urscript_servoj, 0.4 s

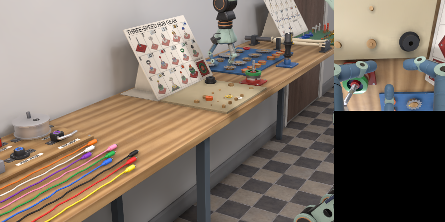R joints 0 36 82 0 52 23, 555 4 89, -1 0 -100, 92 -38 0, 52, tips 0 -32 136, 30 17 138, -31 17 138. Torso joints 244. Base. Camera -613 1503 551, 67 -66 -33, -71 -70 -4
servoj([-0.0087, 0.6327, 1.4393, -0.0069, 0.9143, 0.4050])
rq_move(161)
set_thumb([0.000, -0.032, 0.136])
set_index([0.030, 0.017, 0.138])
set_middle([-0.031, 0.017, 0.138])
set_torso([0.244])
set_base([0.000, 0.000, 0.0000])

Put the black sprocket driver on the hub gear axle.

servoj([-0.0767, 0.7817, 1.2280, -0.0153, 0.9713, 0.4765])
rq_move(173)
set_thumb([0.000, -0.032, 0.133])
set_index([0.026, 0.015, 0.133])
set_middle([-0.026, 0.015, 0.133])
